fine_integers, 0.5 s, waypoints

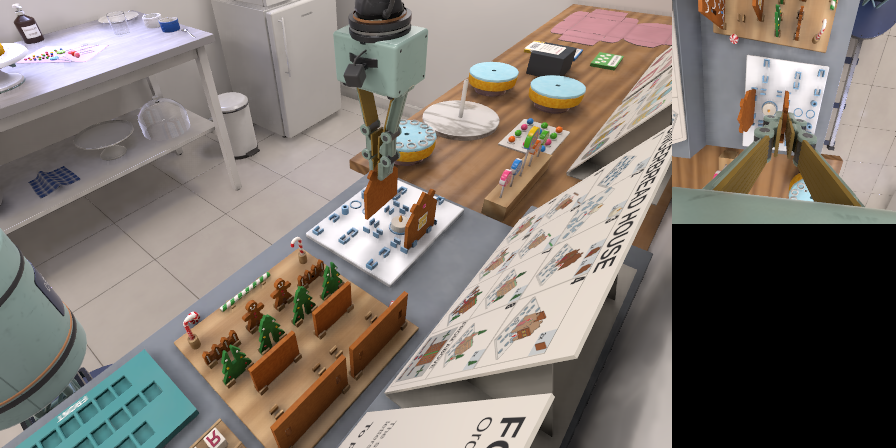R 685 -495 1060, 3 0 -100, -1 100 0, 6. Base. Camera 178 -880 1494, 52 53 -67, 67 -74 -6
68505,-49525,105982,-179,31088,-48,634,0,0,0

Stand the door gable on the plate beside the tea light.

69628,-48914,103344,-193,30895,19,744,17,3,1
